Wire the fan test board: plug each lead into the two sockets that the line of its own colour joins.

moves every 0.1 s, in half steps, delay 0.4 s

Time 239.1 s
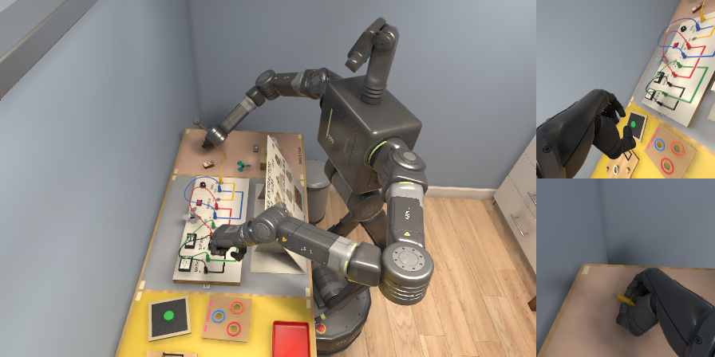C545 R437780589450585518533500594003t518533607i518558608m506544574r490540566l479539559e510700590 L479716395485598486586506450009t518470606i518436608m506456574r490460566l479461559e573659348

Rt501506498i501493497m500500497r500500497
Rm500500497r500500497l501501498
Rm500500497r500500497l500500498
Rm500500497r500500497l500500498
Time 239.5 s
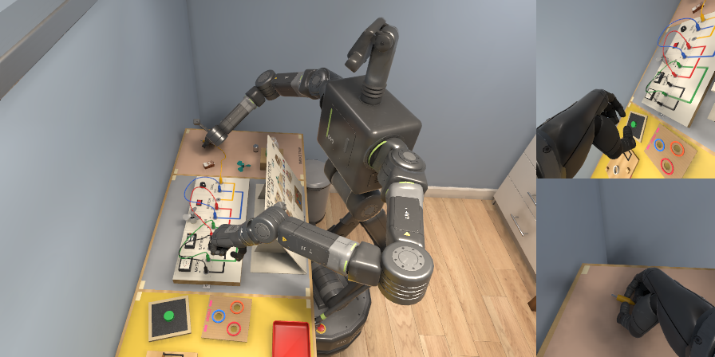C545 R437780590450585518533500594001t518535604i519557607m506544571r490540563l479539557e510700590 L479716395485598486586506450009t518470606i518436608m506456574r490460566l479461559e573659348

R502494499
R502476496502496496500m500500497r500501497l500501498
R502454492506490491500t500505498i501494497m500500497l500501498
R503440486509488488500t500502499i501496498
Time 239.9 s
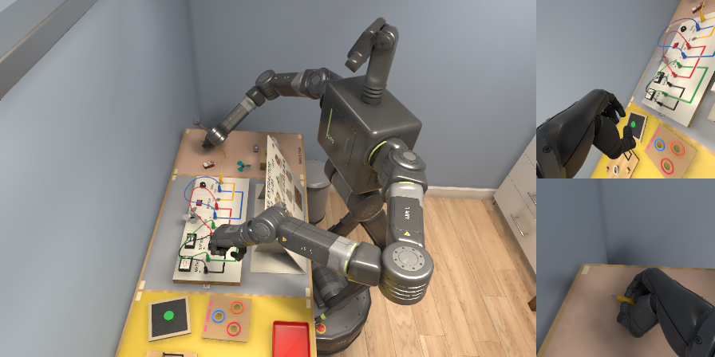C545 R437780590450585518533500594001t518535605i519557607m506544567r490540560l479540554e510700590 L479716395485598486586506450009t518470606i518436608m506456574r490460566l479461559e573659348

R506436480510486489500t500501500i501497499m500501499r500502499l500501499
R508434474511482491500
R508432471511480491500t500502499i500496498
R511432468509478492500t500504498i500495497
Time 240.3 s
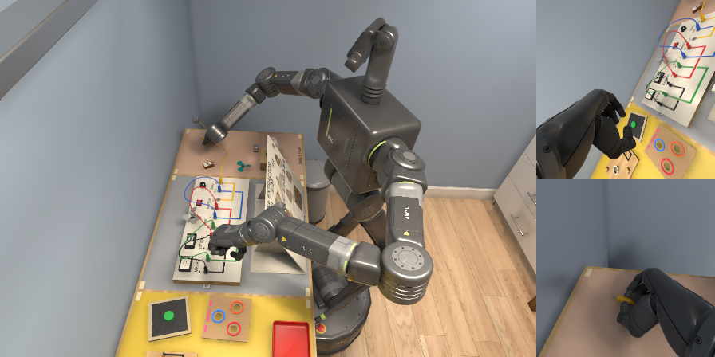C545 R438773588454587518528494596001t518535605i518557607m506544564r490541557l479541552e510697592 L479716395485598486586506450009t518470606i518436608m506456574r490460566l479461559e573659348

R512432462510476494500i501494497m500500499
R513434459510474494500i501495497r499501499l500500499
R513436457507472493500t501504498
R516440453506472494500t501505498i501494497
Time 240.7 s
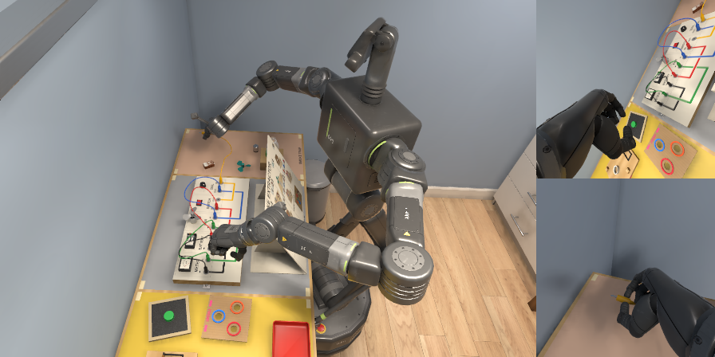C545 R440758582457589518513486598002t517534606i518557608m506545564r490542557l478541552e511691596 L479716395485598486586506450009t518470606i518436608m506456574r490460566l479461559e573659348

R516444450506470494500t501506497i501493496
R517450447505470492500t501505498i501494497e500476507
R518452445502468492500t501504498i501495497
R518456442501468490500t501501500i501497499
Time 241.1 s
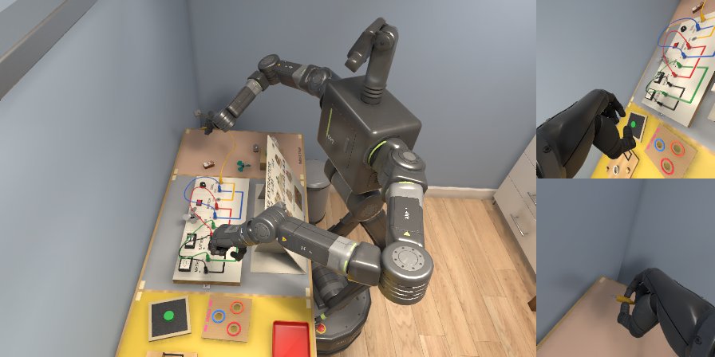C545 R442745572458590515492480598002t517535605i518557607m506545563r490543556l478541551e512686598 L479716395485598486586506450009t518470606i518436608m506456574r490460566l479461559e573659348

R517460440501466490500m500500501r500500501l501500501
R517464440500466488500r500499501
R518468437498466489500t500502499m500500502
R518474437498468489500
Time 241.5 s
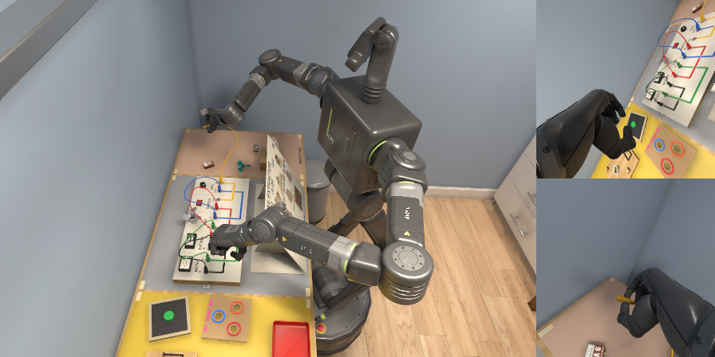C545 R446735560461592508468479592002t518535605i519557608m506545563r490543556l478541551e512682599 L479716395485598486586506450009t518470606i518436608m506456574r490460566l479461559e573659348

R517478436499468487500
R514480435499468484500
R514484435499468484500
R513490438501468486500
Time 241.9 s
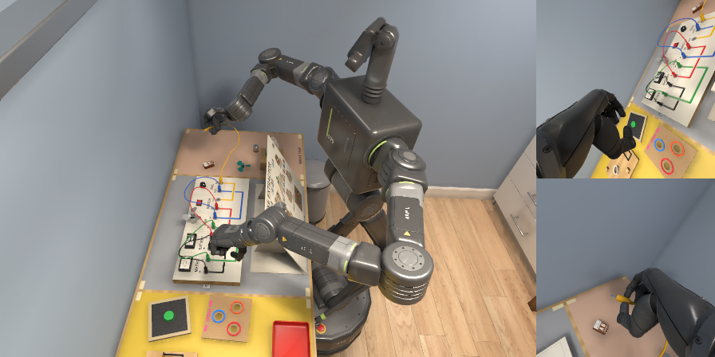C545 R450729547468595498445483581002t518534606i519557608m506545565r490542557l478541552e510681599 L479716395485598486586506450009t518470606i518436608m506456574r490460566l479461559e573659348

R513496438501468486500
R512500439502470485500e471508471
R510504440504472483500e467512466
R509510443508472483500e466514464
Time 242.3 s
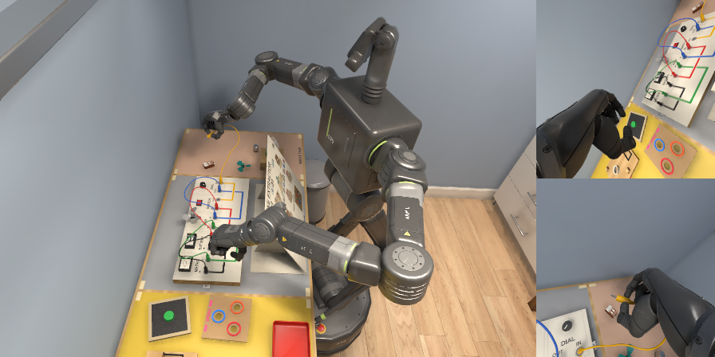C545 R453726533480598493425490566002t518534606i519557608m506545565r490542557l478541552e506683595 L479716395485598486586506450009t518470606i518436608m506456574r490460566l479461559e573659348

R510518444512472485500
R510526447513474487500
R510532452517474490500
R509538457521476492500
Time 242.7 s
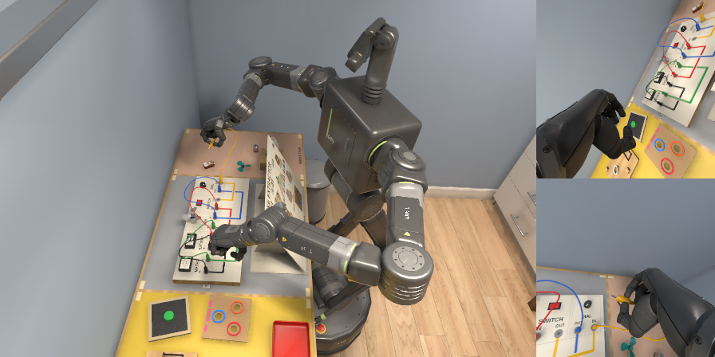C545 R456727520494600493412498547002t518534606i519557608m506545565r490542557l478541552e499685588 L479716395485598486586506450009t518470606i518436608m506456574r490460566l479461559e573659348

R508544460525476494500
R510552466527478495500
R510556470528480499500
R509560473527480502500
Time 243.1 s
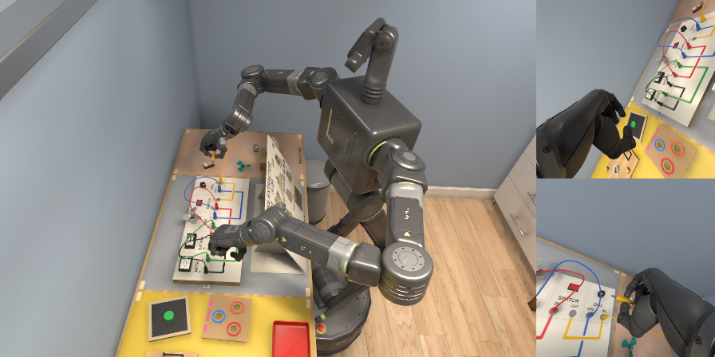C545 R458734510503600506404501530002t518534606i519557608m506545565r490542557l478541552e493691578 L479716394485598486586506450009t518470606i518436608m506456574r490460566l479461559e573659348

R508560479527480502500e488522453
R508562483525482503500e491520459
R509558488520484506500e495520465
R507552493515486505500
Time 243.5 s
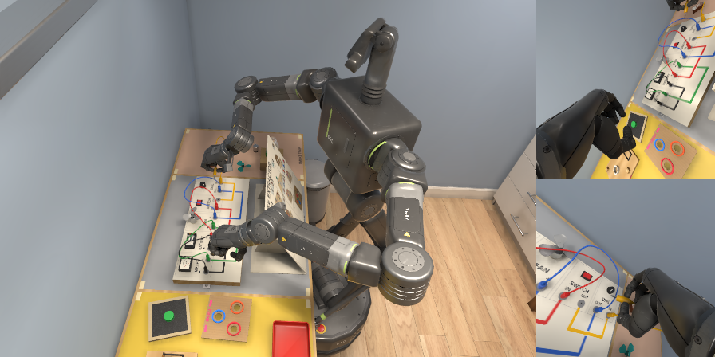C545 R459746503502596527401498514002t518534606i519557608m506545565r490542557l478541552e488697566 L479717394485598486586506450009t518470606i518436608m506456574r490460566l479461559e573659348

R505542497511488503500
R504528500506492501500
R504516500503494501500
hold
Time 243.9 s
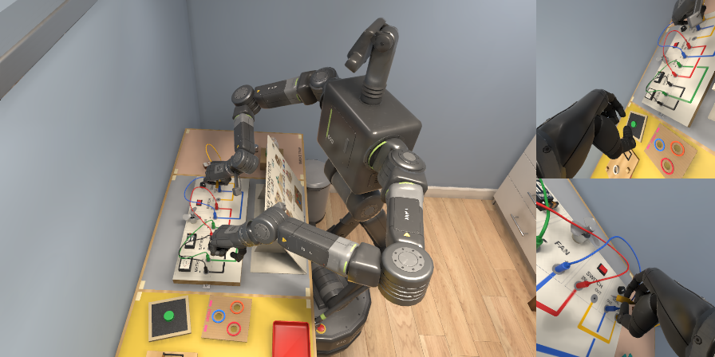C545 R460759501495591542400494501002t518534606i519557608m506545565r490542557l478541552e487701558 L479717394485598486586506450009t518470606i518436608m506456574r490460566l479461559e573659348

hold
R501498502
hold
hold
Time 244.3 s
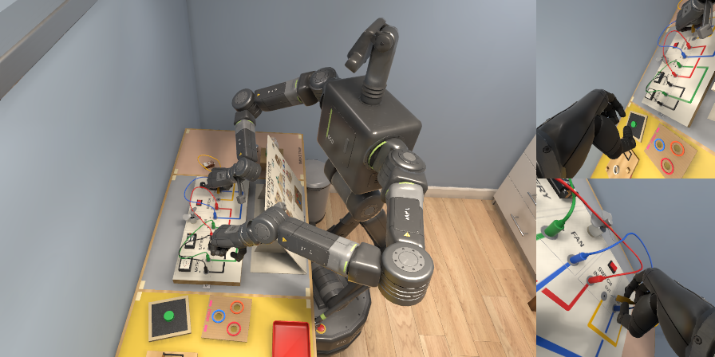C545 R461764501492589545400493496002t518534606i519557608m506545565r490542557l478541552e488703557 L479716394485598486586506450009t518470606i518436608m506456574r490460566l479461559e573659348

hold
hold
R502498503
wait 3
R500512504
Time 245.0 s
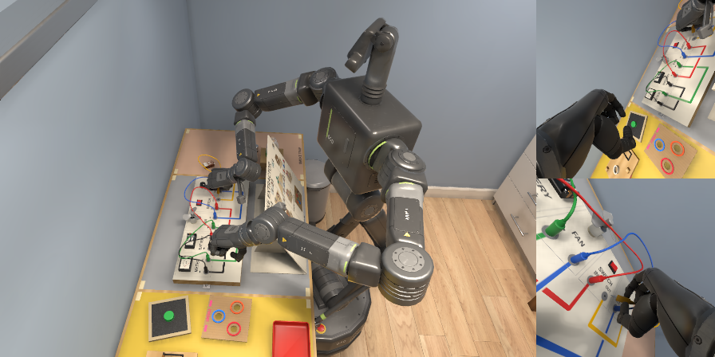C545 R461764501492589545400494496002t518534606i519557608m506545565r490542557l478541552e488703557 L479717394485598486586506450009t518470606i518436608m506456574r490460566l479461559e573659348

R501524509
R500522507t501502499i500496498
R500510504
R501504502
hold
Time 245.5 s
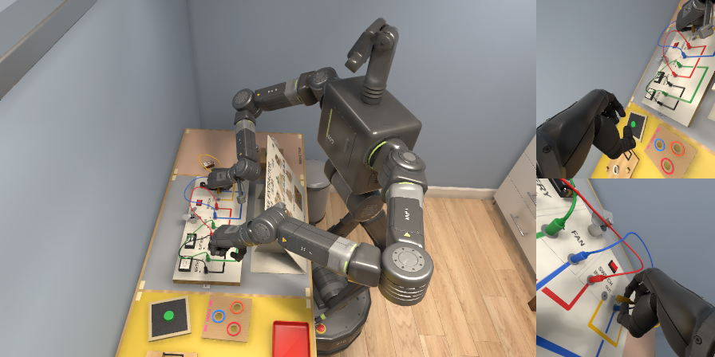C545 R461766501493589545400494496002t518534606i519557608m506545565r490542557l478541552e489704558 L479717394485598487586506450009t518470606i518436608m506456574r490460566l479461559e573659348

Rm500500499
Rt502504498i501495497r500501500
Rm500500498r500501499
Rt501502499i501497498
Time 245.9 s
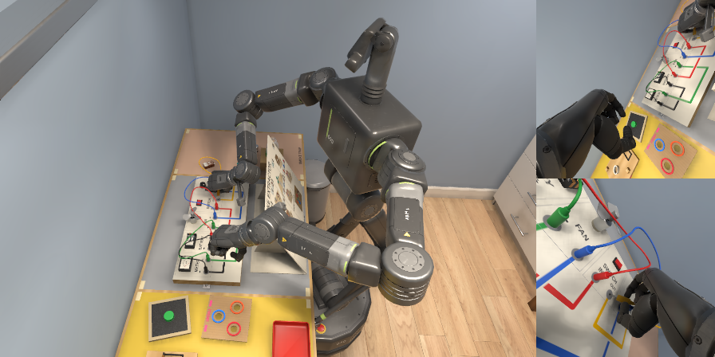C545 R460768502492589545400493496002t518534606i518557608m506545565r490542557l478541552e489704558 L479716394485598486586506450009t518470606i518436608m506456574r490460566l479461559e573659348

hold
Rm500500501
Rr500499500
R502496499
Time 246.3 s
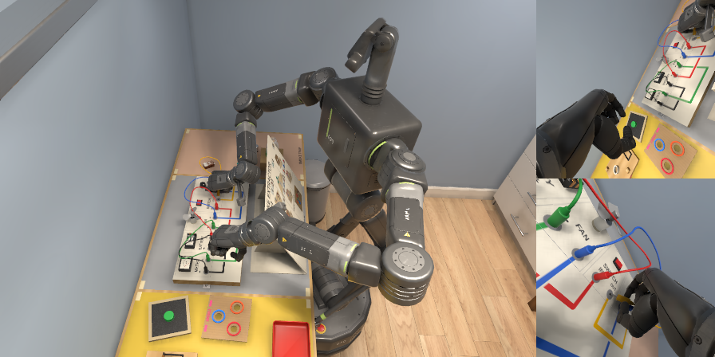C545 R460768502492589545400494496002t519534605i519557607m506545563r490543557l478541552e489705558 L479717394485598486586506450009t518470606i518436608m506456574r490460566l479461559e573659348

hold
R503498498
R503498498t499503499i500496498
R503500498
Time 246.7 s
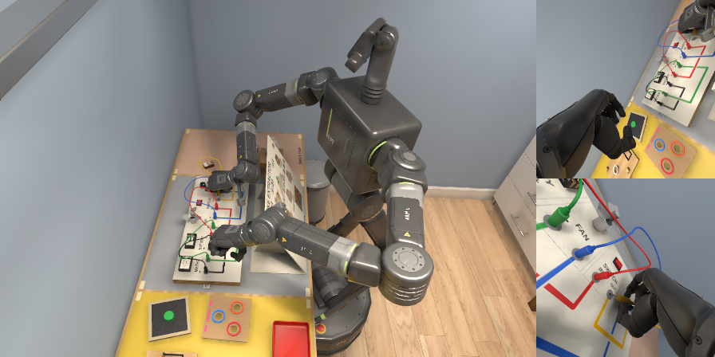C545 R461768502492589545400494496002t519534606i519557607m506545564r490542557l478541552e489705558 L479717394485598486586506450009t518470606i518436608m506456574r490460566l479461559e573659348

R502502499
hold
R500500500
R500500500
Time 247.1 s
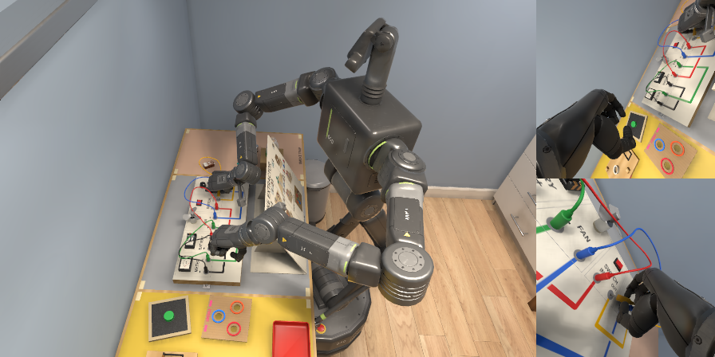C545 R461768501492589545400494496002t518534606i518557607m506545564r490542557l478541552e489705557 L479717394485598486586506450009t518470606i518436608m506456574r490460566l479461559e573659348

hold
hold
R504500500
R503502498
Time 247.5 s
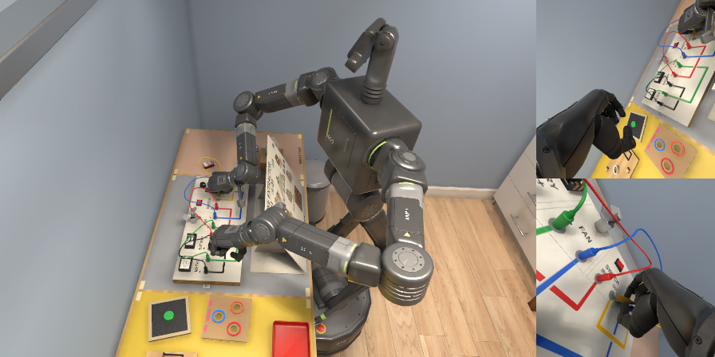C545 R461769501492589545400494496002t517535606i518557607m506545564r490542557l478541552e489705557 L479717394485598486586506450009t518470606i518436608m506456574r490460566l479461559e573659348

R503500493
R502498492t501504499i501495498
R501498490t501505498i501494497m500500499r500501500
R500500488i501493497r500501499
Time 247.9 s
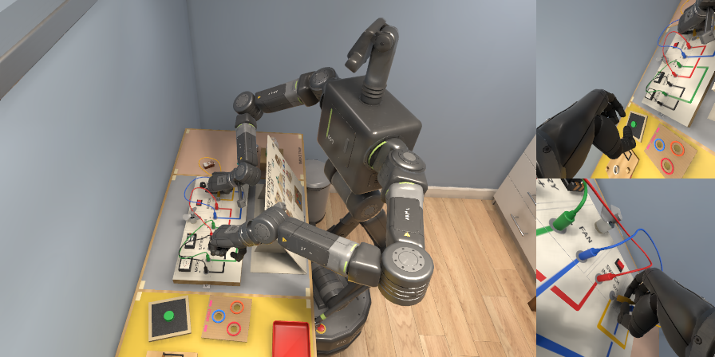C545 R461769501492589545400493496002t517535606i518557607m506545564r490542557l478541552e489705557 L479716394485598486586506450009t518470606i518436608m506456574r490460566l479461559e573659348

R500500488t501506497i501492496l500500499
R501500490t502507497i502491496
R503502493t502508497
R502504496
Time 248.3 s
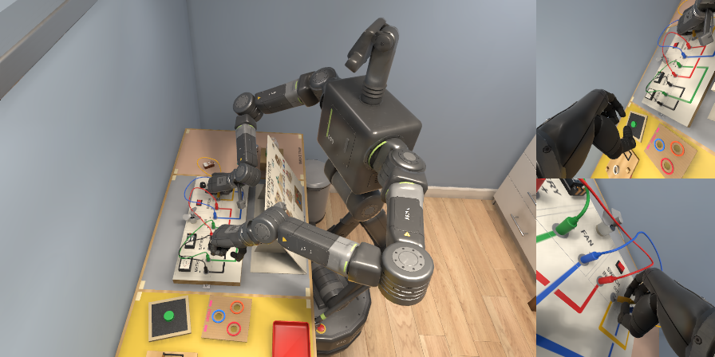C545 R461768499492589545400493496002t517535605i518557608m506545563r490543557l478541552e489706555 L479716394485598486586506450009t518470606i518436608m506456574r490460566l479461559e573659348

R502506499
R503508501
hold
hold
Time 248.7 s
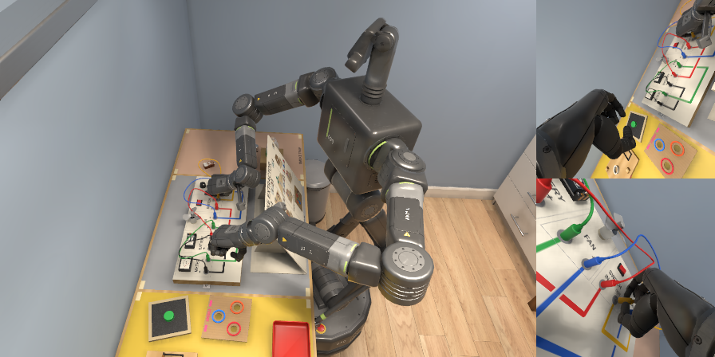C545 R460768497492589545400493496001t517535605i519557608m506545563r490543556l478541551e488706553 L479716394485598486586506450009t518470606i518436608m506456574r490460566l479461559e573659348

hold
hold
hold
R503508501t502514493i502485491m500500501r500500501l500500501
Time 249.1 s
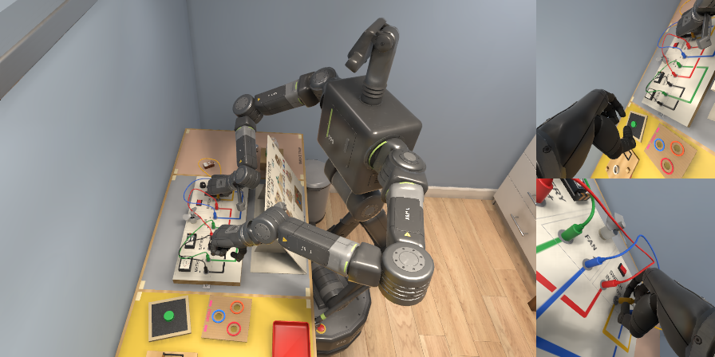C545 R460769497492589545400493496001t517535605i519557608m506545563r490543556l478541551e489706553 L479716394485598486586506450009t518470606i518436608m506456574r490460566l479461559e573659348

R501512502t504521487i504479485
R501514502t504523485i504478483
R502514503i505477483r500500499l501500500
R502516503501500497500m500500499
R502518503t505523486
R500518504
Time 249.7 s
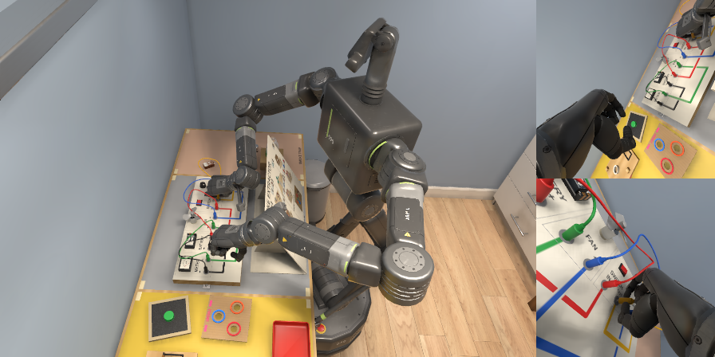C545 R460770497492589545400493496001t516535605i519557608m506545563r490543557l478541552e489707553 L479716394485598486586507450009t518470606i518436608m506456574r490460566l479461559e573659348

hold
R501518506
R501520506501500497500
hold
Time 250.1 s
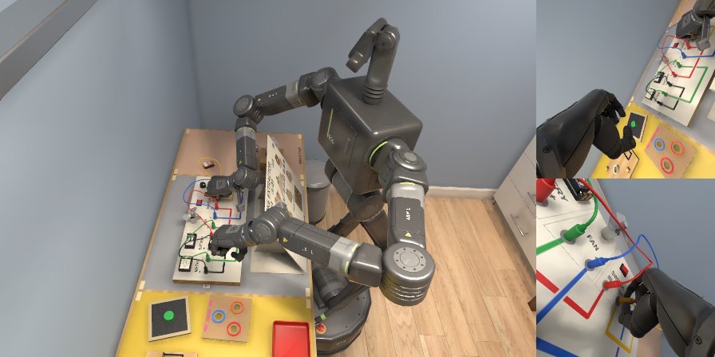C545 R460770497492589545400493496001t515535605i518557608m506545563r490543556l478541551e489707553 L480716394485598486586507450009t518470606i518436608m506456574r490460566l479461559e573659348

R502518508
hold
R502520508
hold
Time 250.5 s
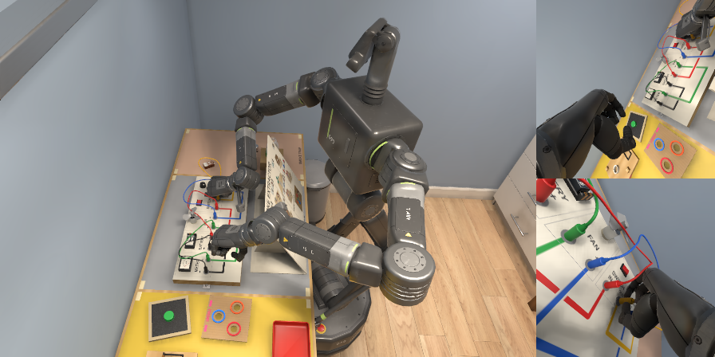C545 R460770497493589544400494496001t515535605i518557608m506545562r490543556l478541551e489707553 L480716394485598487586507450009t518470606i518436608m506456574r490460566l479461559e573659348

hold
hold
hold
hold
R501518506
